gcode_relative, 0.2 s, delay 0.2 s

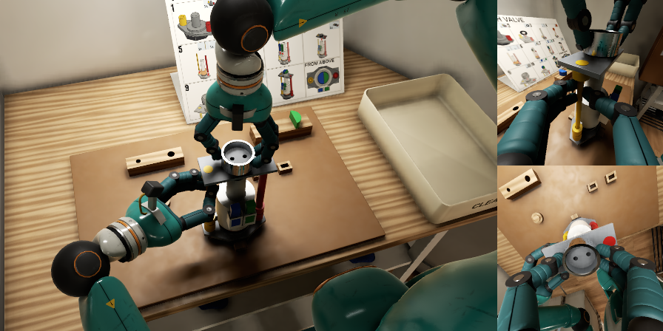R 435 -109 246, -1 0 -100, -74 -67 1, 44, tips 0 -31 145, 12 31 146, -12 31 147. L 457 -63 177, 4 -98 -21, -100 -4 0, 2, tips 0 10 145, 12 -9 147, -12 -10 147. Base. Camera 145 207 770, 39 -47 -79, -72 -69 6

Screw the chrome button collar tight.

T1 G91 G1 X0.2 Y-0.3 Z-0.1 A0.1 B-0.4 C-23.4 S29.5
T2 G91 G1 X0.0 Y0.0 Z0.0 A0.0 B0.0 C0.0 S0.0
